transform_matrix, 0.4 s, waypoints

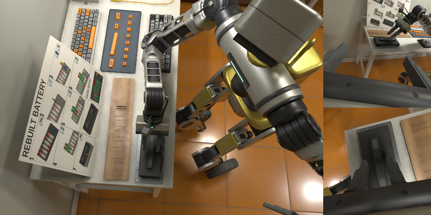R 399 49 75, 26 51 -82, 89 -45 0, 36. L 224 407 239, 63 -72 -29, -74 -67 4, 110. Base. Camera 499 264 1059, -18 -32 -93, -92 40 4
right matrix: 0.366 0.894 0.258 0.399 0.731 -0.448 0.515 0.049 0.575 0.000 -0.818 0.075; gripper: 0.036
left matrix: 0.223 -0.740 0.634 0.224 -0.185 -0.671 -0.718 0.407 0.957 0.042 -0.286 0.239; gripper: 0.110
base: 0.000 0.000 0.000

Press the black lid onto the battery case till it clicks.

right matrix: 0.366 0.894 0.257 0.387 0.732 -0.448 0.514 0.024 0.575 0.000 -0.818 0.148
left matrix: 0.222 -0.740 0.635 0.224 -0.185 -0.671 -0.718 0.407 0.957 0.042 -0.286 0.238
